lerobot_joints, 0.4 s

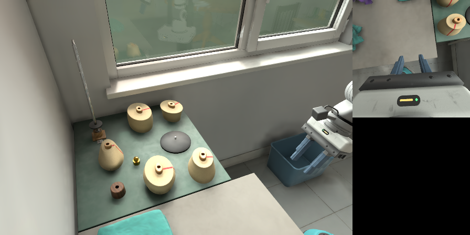R joints -21 -2 114 15 46 -34, 480 205 247, 29 31 -91, 73 -68 0, 40. Torso joints 362. Base. Camera 575 732 721, 39 -69 -61, -87 -50 0
{"j1.pos": -20.9, "j2.pos": -2.1, "j3.pos": 114.2, "j4.pos": 14.8, "j5.pos": 46.0, "j6.pos": -34.1, "grip.pos": 37, "t1.pos": 362.0, "forward.pos": 0.0, "left.pos": 0.0, "turn_left.pos": 0.0}

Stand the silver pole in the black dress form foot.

{"j1.pos": -20.9, "j2.pos": -2.1, "j3.pos": 114.2, "j4.pos": 14.8, "j5.pos": 46.0, "j6.pos": -34.1, "grip.pos": 37, "t1.pos": 362.0, "forward.pos": -0.6, "left.pos": 2.0, "turn_left.pos": -11.0}
